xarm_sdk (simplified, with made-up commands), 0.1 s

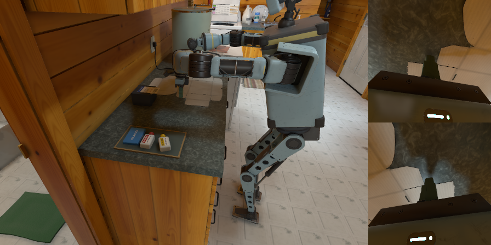R 630 -257 30, -1 0 -100, 20 -98 0, 0. L 538 140 29, -1 1 -100, 21 -98 -1, 0. Base. Camera 96 1127 564, 32 -76 -56, -92 -40 1
right.set_servo_cartesian([629.5, -257.4, 30.3, 179.8, 0.4, 11.8])
right.set_gripper_position(0)
left.set_servo_cartesian([537.9, 140.0, 29.4, -179.4, 0.5, 12.3])
left.set_gripper_position(0)
base.move(0.0, 0.0, 0.0)

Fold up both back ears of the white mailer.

right.set_servo_cartesian([632.8, -254.8, 17.3, 179.8, 0.4, 11.8])
left.set_servo_cartesian([538.6, 136.0, 16.4, -179.5, 0.4, 12.2])
base.move(0.2, 0.0, 0.0)
